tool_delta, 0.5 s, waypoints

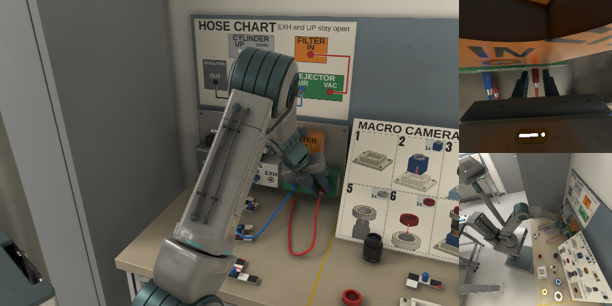R 226 577 955, 53 81 25, 83 -42 -37, 26. Base. Camera 1490, -2 43 90, 100 4 0

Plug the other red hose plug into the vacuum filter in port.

R480490439519496501494 B500500500
